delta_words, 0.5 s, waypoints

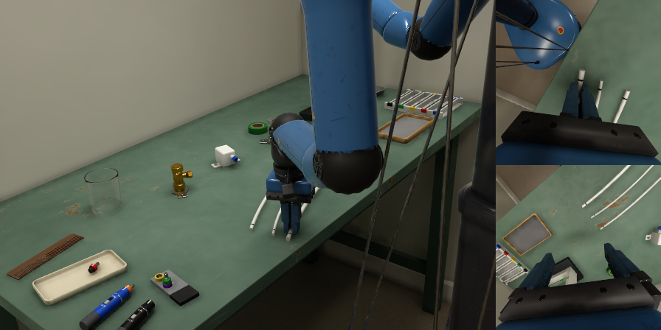R 236 421 1500, 0 100 0, -88 0 -47, 94. L 56 645 1054, 0 100 0, -95 0 30, 8. Base. Camera 1509, -3 42 91, 100 6 0

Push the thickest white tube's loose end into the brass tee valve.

R right 0 L left 5 up 101 away 7 cw 1 close 8
